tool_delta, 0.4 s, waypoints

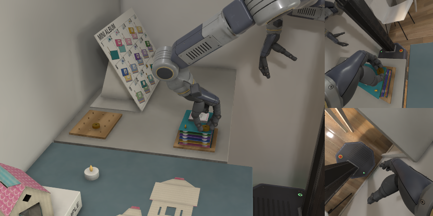R 463 523 1350, 62 76 -18, -76 64 9, 96, tips 15 -12 123, 21 106 124, 4 106 125, -13 107 122, -28 104 102. L 121 531 905, 2 100 1, -90 2 -44, 16, tips 15 -33 124, 24 -63 125, 6 -64 124, -10 -43 56, -22 -42 51. Base. Camera 1401, 0 46 89, 100 0 0

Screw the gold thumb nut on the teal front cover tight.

R500500500 L497498501501502597485t501486495i498509497m500506498r500500500l500500500 B500500500
